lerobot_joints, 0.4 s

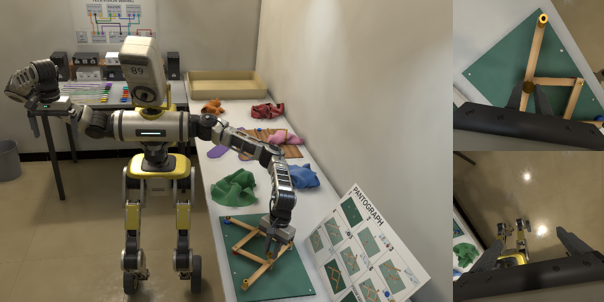R joints 156 50 -115 95 -47 115 -135, 331 -268 421, 0 0 -100, 0 -100 0, 110. L joints 71 60 -64 68 -96 87 141, 523 436 81, 13 -13 -98, -70 -72 0, 23. Torso joints 339. Base. Camera 1403 192 999, -86 7 -51, 6 100 5
{"right_j1.pos": 156.2, "right_j2.pos": 50.1, "right_j3.pos": -114.8, "right_j4.pos": 94.8, "right_j5.pos": -46.6, "right_j6.pos": 114.8, "right_j7.pos": -134.9, "right_grip.pos": 100, "left_j1.pos": 70.8, "left_j2.pos": 59.9, "left_j3.pos": -64.1, "left_j4.pos": 68.2, "left_j5.pos": -95.7, "left_j6.pos": 86.7, "left_j7.pos": 141.4, "left_grip.pos": 21, "t1.pos": 339.0, "forward.pos": 0.0, "left.pos": 0.0, "turn_left.pos": 0.0}

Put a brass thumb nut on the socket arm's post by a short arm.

{"right_j1.pos": 156.2, "right_j2.pos": 50.1, "right_j3.pos": -114.8, "right_j4.pos": 94.8, "right_j5.pos": -46.6, "right_j6.pos": 114.8, "right_j7.pos": -134.9, "right_grip.pos": 100, "left_j1.pos": 69.6, "left_j2.pos": 60.0, "left_j3.pos": -64.3, "left_j4.pos": 68.1, "left_j5.pos": -95.7, "left_j6.pos": 85.5, "left_j7.pos": 141.1, "left_grip.pos": 0, "t1.pos": 339.0, "forward.pos": 0.0, "left.pos": 0.0, "turn_left.pos": 0.0}
